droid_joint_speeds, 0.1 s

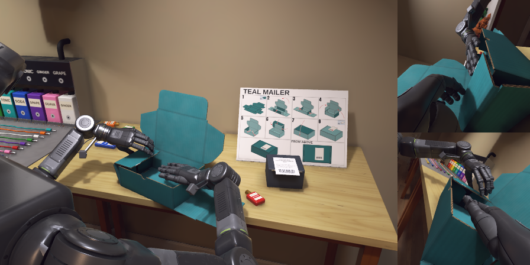R joints 54 19 -46 74 96 -59 -49, 540 25 16, -1 47 -88, 23 86 46, 26, tips 56 104 74, 27 141 100, 5 150 106, -17 145 97, -40 123 85. L joints 41 27 -3 83 85 -77 -87, 595 217 86, 60 -34 -73, 3 91 -41, 70, tips 14 -3 124, 21 -91 125, 4 -87 125, -13 -86 121, -27 -85 110. Torso joints 262. Base. Camera -130 -514 608, 76 51 -40, 55 -84 -2

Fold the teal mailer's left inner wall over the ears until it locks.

[0.00, -0.02, 0.00, -0.01, 0.02, -0.01, 0.05, 0.72, 0.000, 0.000, 0.000, 0.000, 0.000, 0.000, 0.000, 0.000, 0.000, 0.000, 0.000, 0.000, 0.000, 0.000, 0.000, -0.25, -0.20, 0.21, 0.01, 0.24, 0.22, -0.22, 0.49, 0.002, -0.058, -0.010, -0.004, 0.030, -0.005, 0.000, 0.016, -0.005, 0.000, 0.000, 0.000, 0.000, 0.000, 0.000, 0.000, 0.000, 0.000, 0.00]
